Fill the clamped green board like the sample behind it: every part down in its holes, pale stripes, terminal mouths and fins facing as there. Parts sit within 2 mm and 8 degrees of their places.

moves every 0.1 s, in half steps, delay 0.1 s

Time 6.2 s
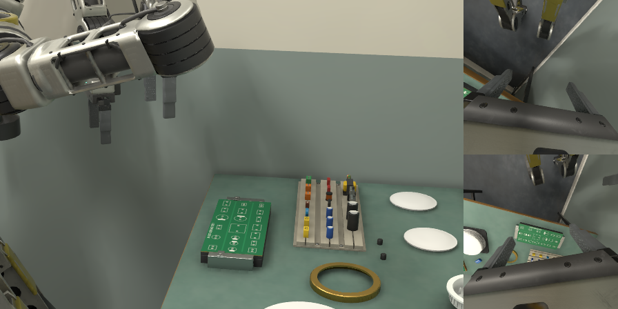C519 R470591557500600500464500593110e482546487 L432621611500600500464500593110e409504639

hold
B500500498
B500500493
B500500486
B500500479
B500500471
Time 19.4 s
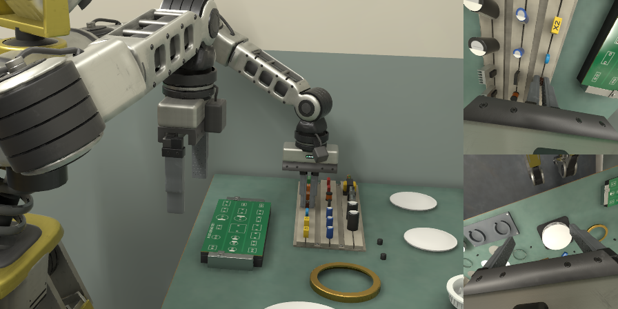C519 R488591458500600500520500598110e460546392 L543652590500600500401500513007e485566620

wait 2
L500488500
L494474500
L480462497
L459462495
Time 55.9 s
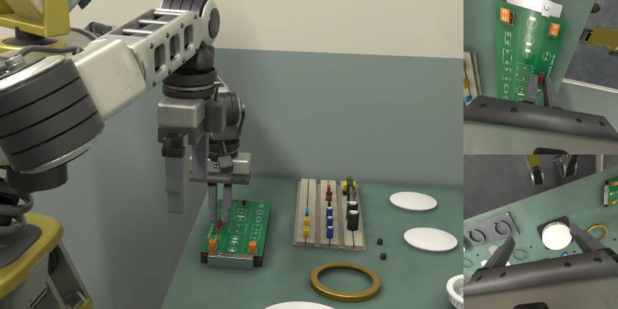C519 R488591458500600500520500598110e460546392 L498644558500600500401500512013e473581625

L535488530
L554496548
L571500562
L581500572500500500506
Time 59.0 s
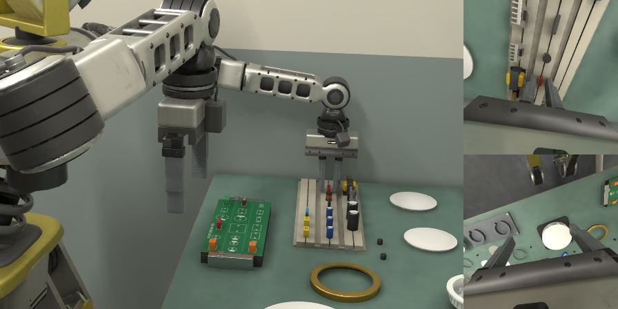C519 R488591458500600500520500598110e460546392 L557651611500600500401500512019e486586616

L501500499500498500481
hold
L500500500500500500500
hold
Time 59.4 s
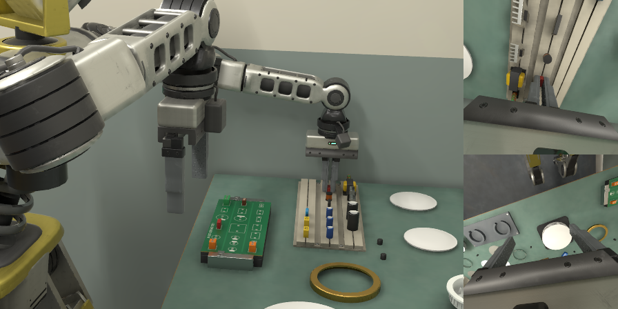C519 R488591458500600500520500598110e460546392 L557651611500600500401500512006e486586616

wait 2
L500488500
L499476499
L497464497
L493462490
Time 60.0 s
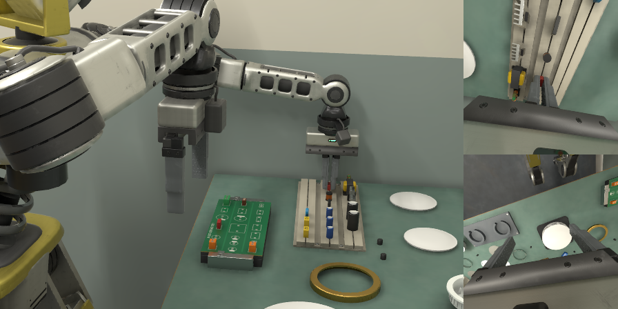C519 R488591458500600500520500598110e460546392 L557648611500600500401500512006e485584617

L483474474
L471488453
L457498433
L449500419
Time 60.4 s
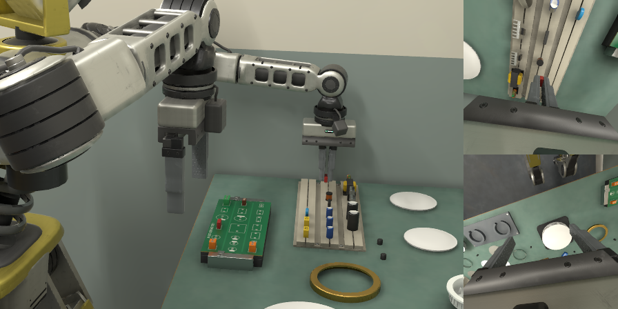C519 R488591458500600500520500598110e460546392 L553643604500600500401500512006e481583620

L445502411
L442500408
L441502407
L444500407e507500496
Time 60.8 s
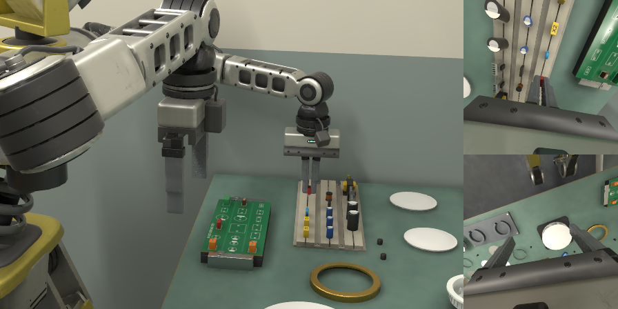C519 R488591458500600500520500598110e460546392 L540643585501600500401501512006e479583622

L444500407e513506490
L445500409
L442502408
L442500408
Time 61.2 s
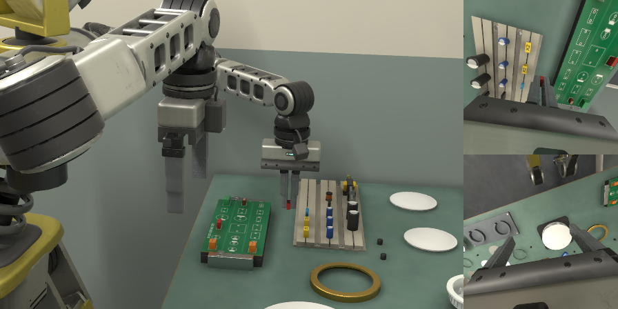C519 R488591458500600500520500598110e460545392 L528643565500600500401500512006e482586619

L445500411
L449502416
L459506431
L470510451
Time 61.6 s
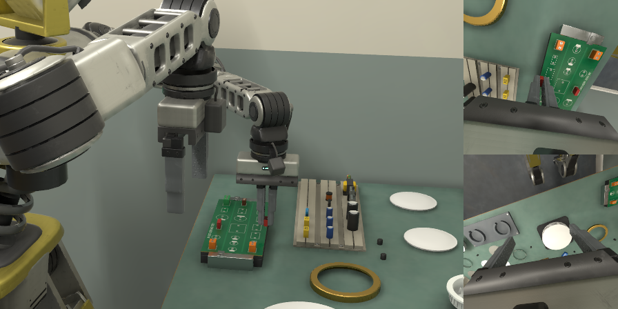C519 R488591458500600500520500598110e460546392 L517644546500600500401500512006e488593611

L482514473
L492514489
L499510499500502500500
hold
